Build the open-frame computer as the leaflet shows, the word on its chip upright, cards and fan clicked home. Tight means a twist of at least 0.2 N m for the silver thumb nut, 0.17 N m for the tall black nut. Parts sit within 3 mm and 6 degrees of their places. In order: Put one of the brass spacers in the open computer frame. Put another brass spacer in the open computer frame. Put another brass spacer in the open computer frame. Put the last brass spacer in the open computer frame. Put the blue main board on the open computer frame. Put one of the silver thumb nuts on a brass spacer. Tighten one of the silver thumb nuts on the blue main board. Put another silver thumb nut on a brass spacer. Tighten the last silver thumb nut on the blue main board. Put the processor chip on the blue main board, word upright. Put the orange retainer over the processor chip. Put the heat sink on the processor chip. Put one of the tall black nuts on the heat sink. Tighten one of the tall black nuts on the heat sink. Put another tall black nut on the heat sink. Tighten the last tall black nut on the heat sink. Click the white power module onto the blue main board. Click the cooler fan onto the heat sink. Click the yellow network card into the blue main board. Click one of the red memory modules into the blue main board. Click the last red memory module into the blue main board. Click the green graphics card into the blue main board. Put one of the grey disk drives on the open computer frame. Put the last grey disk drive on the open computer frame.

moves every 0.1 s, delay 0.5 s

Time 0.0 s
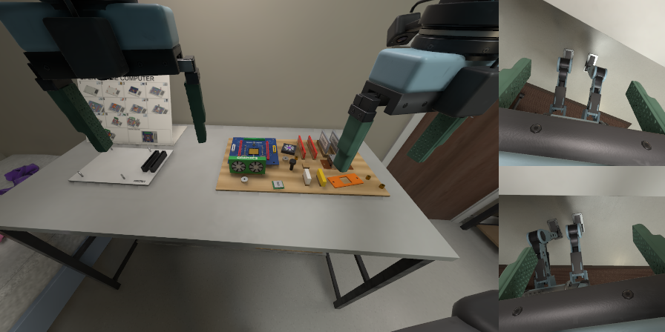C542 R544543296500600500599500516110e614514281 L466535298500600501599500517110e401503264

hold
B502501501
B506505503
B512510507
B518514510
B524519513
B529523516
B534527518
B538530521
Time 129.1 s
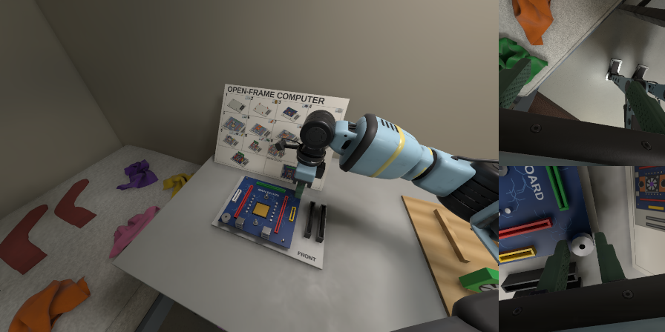C542 R537606336500600500521500598030e602562297 L374592265500600500599500517110e355548192

R500499500501448500500
R500500500500449500500
R500500501500449501500
R500500500500448501500
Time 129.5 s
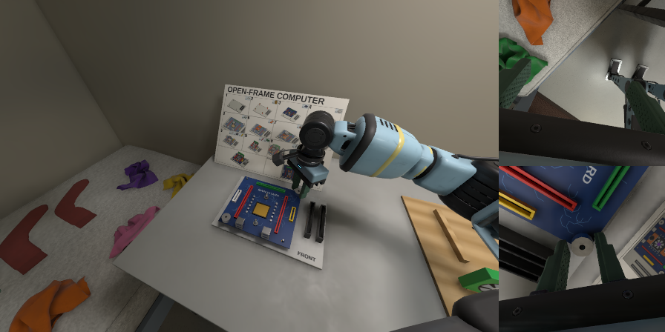C542 R537607336499600499447500585030e602561297 L374592265500600500599500517110e355548192

R501500500501448500500e501496500
R500500500501448500500
R500500500500452500500
R500500500500470500500
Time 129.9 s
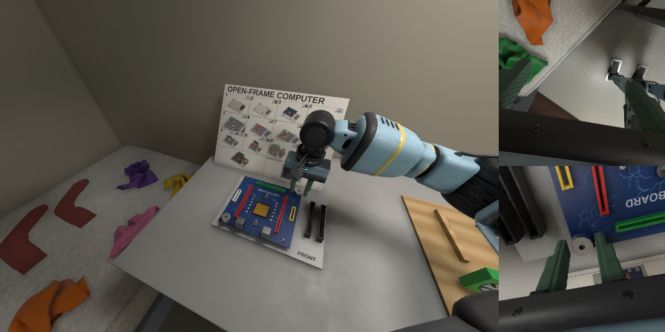C542 R537606336500600500403500523030e602559298 L374592265500600500599500517110e355548192

R500500500
hold
R500500500500500500489
hold
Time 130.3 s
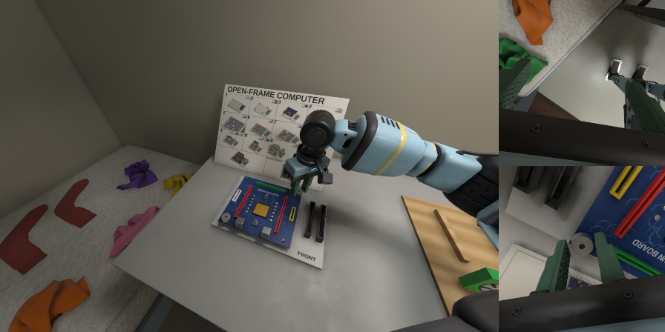C542 R537606336500600500415500448030e603558298 L374592265500600500599500517110e355548192

hold
hold
R500500500500504500494
R500500500499522500500
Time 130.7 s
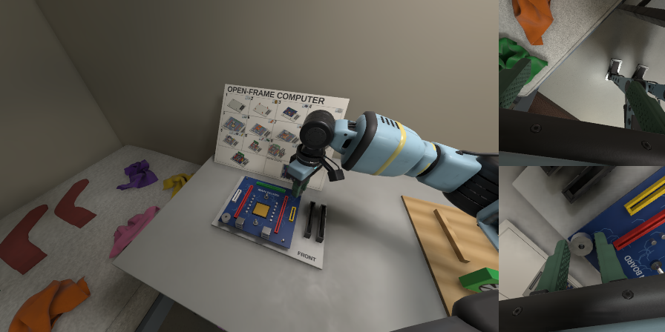C542 R537606336500600500425500434029e603558298 L374592265500600500599500517110e355548192

R500500500499541500500e500499500
R500500500500550500500
R500500500500551500500
R500500500500552500500
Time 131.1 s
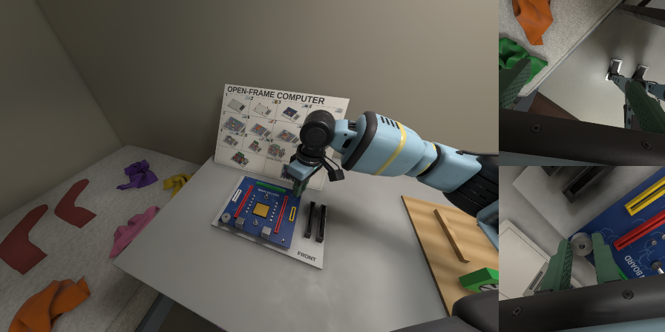C542 R537606336500600500424500435024e603558298 L374592265500600500599500517110e355548192

R500500500500552500500e500501500
R500500500500552500500
R500500500499552500500
R500500500499552500500
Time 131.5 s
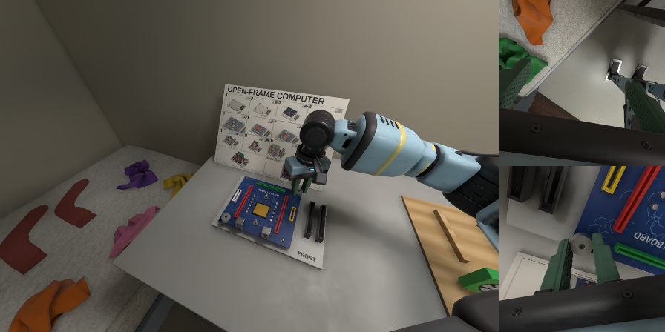C542 R537606336500600500400500498024e603559298 L374592265500600500599500517110e355548192

R500500500499552499500e500500500
R500500500499552499500
R500500500499552499500
R500500500499552500500
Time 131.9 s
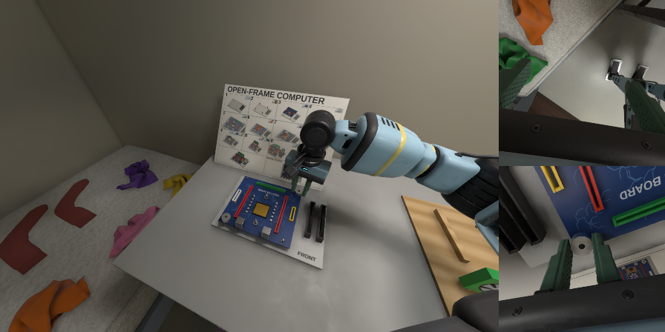C542 R537606336499600500428499569024e603560297 L374592265500600500599500517110e355548192

R500500500499552500500e500500500
R500500500499552500500
R500501500499552500500
R500500500499552500500
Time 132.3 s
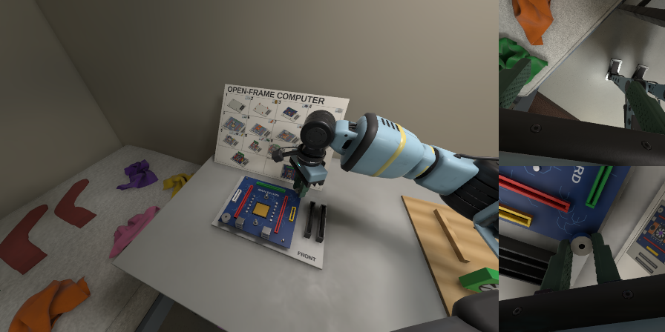C542 R537606336500600500498500600024e602561297 L374592265500600500599500517110e355548192

R500500500499552500500
R500500500499552500500
R500501500499552500500e499501500
R500501500499552500500
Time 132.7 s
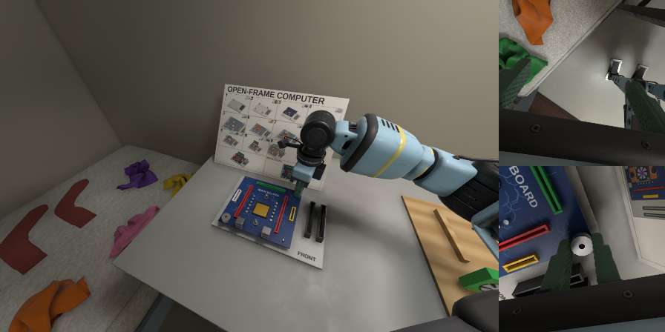C542 R537606336499600501569500572024e602562297 L374592265500600500599500517110e355548192

R500501500499552500500
R500501500499552500500
R500501500500552499500e500502500
R500501500500552499500
